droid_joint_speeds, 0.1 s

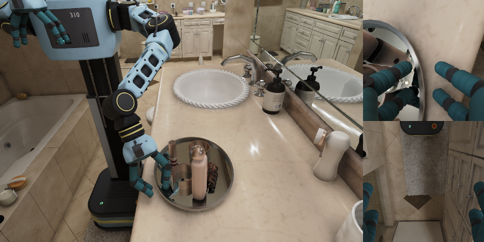R joints 153 8 -119 97 -28 77 154, 345 16 1288, 0 0 -100, 0 100 0, 112, tips 19 -66 131, 19 66 131, -19 66 131, -19 -66 131. L joints 85 36 -109 63 -118 60 -31, 653 353 987, 40 35 -85, 34 -92 -21, 25, tips 19 20 131, 19 -21 131, -19 -20 131, -19 19 130. Torso joints 822. Camera 1031 431 1420, -84 -1 -54, 1 100 -5

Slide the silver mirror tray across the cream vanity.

[0.01, 0.00, 0.00, 0.01, 0.00, 0.00, 0.01, 0.00, 0.000, 0.000, 0.000, 0.000, 0.000, 0.000, 0.000, 0.000, 0.000, 0.000, 0.000, 0.000, 0.21, 0.09, 0.05, 0.24, 0.05, 0.24, -0.01, 0.79, 0.000, 0.000, 0.000, 0.000, 0.000, 0.000, 0.000, 0.000, 0.000, 0.000, 0.000, 0.000, 0.000]
